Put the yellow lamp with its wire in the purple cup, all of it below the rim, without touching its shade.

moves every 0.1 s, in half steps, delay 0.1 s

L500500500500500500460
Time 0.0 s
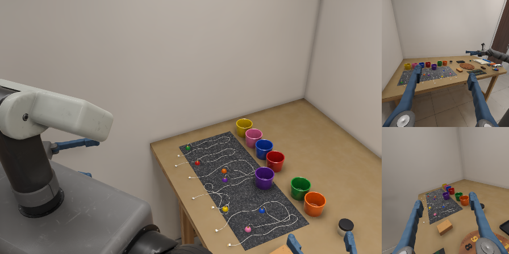C537 R570687388491507599599506508124e519693262 L428672444600507504504510401124e350713373

L517508502501502503460
L543522504500506509460
L579536508502512514500
L608548512501516521500e511508590
L629554515503520526500e523508614
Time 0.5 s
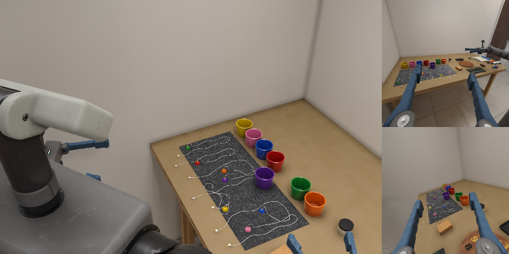C537 R570687388491507599599506508124e519693262 L436676445599511500499511401124e350713377

L639554518502520528500e536506630
L640554519504520529500e547500638
L643552518504520529460e562496636
L643552518504520529460e576490634
L643552518504520529460e589484630
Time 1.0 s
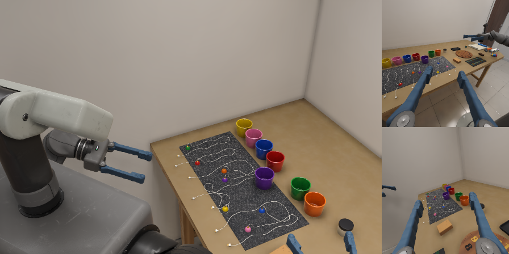C537 R570687388491507599599506508124e519693262 L465687449594530485481510402062e358714402

L640554519504520529478e598478621
L640556519504520529500e608472610
L640562516504520529500e614466598
L638566515504520529500e618462586
L633576511504520527500e619458571
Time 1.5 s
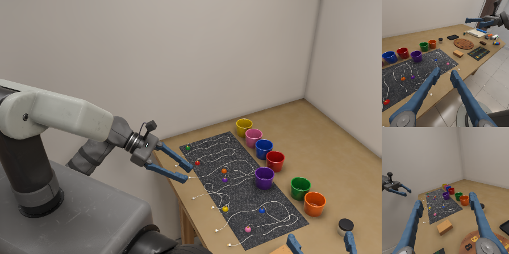C537 R570687388491507599599506508124e519693262 L494699453583548472465507407028e378710427

L626584507504520527500e619458557
L607590500503518526500e606462539
L583590495504516524500e589468524
L555574494503510517500
L532552494
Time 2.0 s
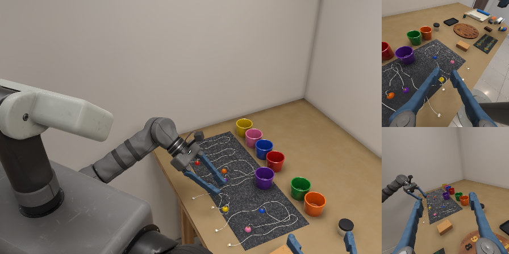C537 R570687388491507599599506508124e519693262 L518718453567563461450500413028e404701439

L515530496
hold
hold
hold
hold
L511524496
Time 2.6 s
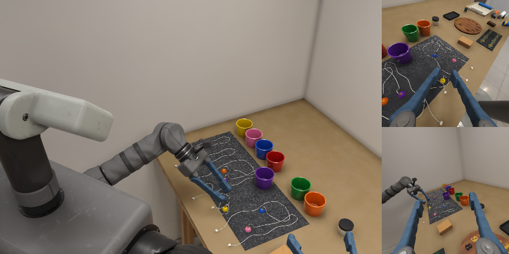C537 R570687388491507599599506508124e519693262 L520722453566564462450500413028e406701439

L520548492
L521556488
L518548491
L510532494
L506520496
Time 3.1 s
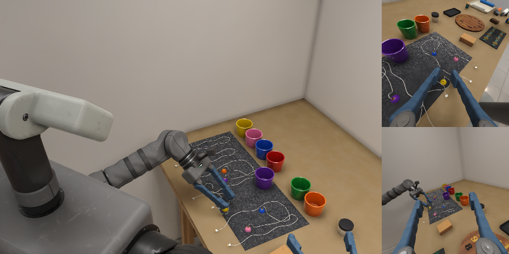C537 R570687388491507599599506508124e519693262 L523729451566564461450500413028e408702436

L503510499
hold
hold
hold
L500500500500502500472
hold
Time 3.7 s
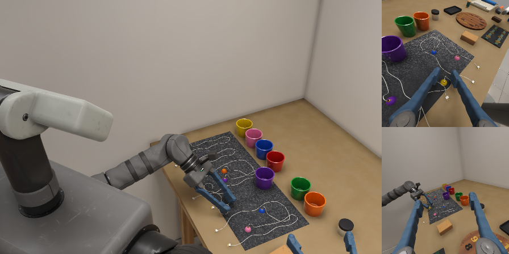C537 R570687388491507599599506508124e519693262 L524732451566564462450500413028e409703435

hold
L500500500500500500500
hold
hold
hold
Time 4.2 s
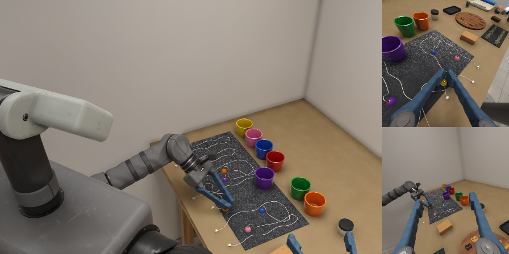C537 R570687388491507599599506508124e519693262 L524732451566564461450500414000e409702436

hold
L497482501
L493460501e496496507
L487418503e492486521
L480386504e490476533
L478360504500496500500e490468542
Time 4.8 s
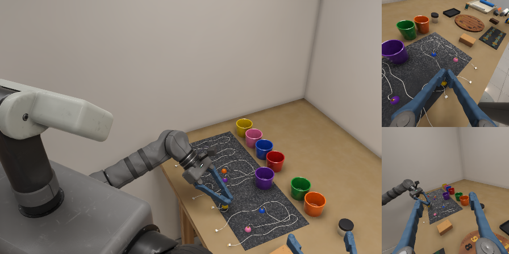C537 R570687388491507599599506508124e519693262 L523724451566564462450500413000e407701438

L478350504500494500500e493464546
L479348505500490500500e498462544
L481348506498486499500e504458542
L484348505498480499500e504452547
L487348504498476499500e500442554
